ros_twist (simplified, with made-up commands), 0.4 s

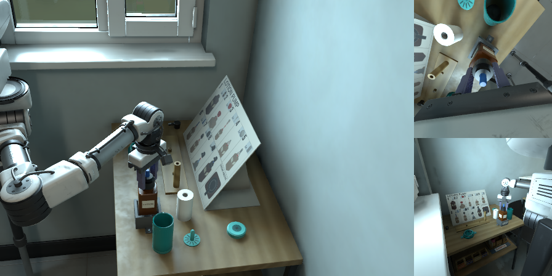R 623 -89 161, 0 1 -100, -64 -77 0, 42. Base. Camera 630 -1057 1034, 13 80 -59, 99 -10 8

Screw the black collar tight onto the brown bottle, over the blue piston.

twist: {linear: {x: 0.000, y: -0.001, z: -0.001}, angular: {x: 0.00, y: 0.02, z: -2.15}}
gripper: {position: 0.036}
cmd_vel: {linear: {x: 0.000, y: 0.000}, angular: {z: 0.000}}
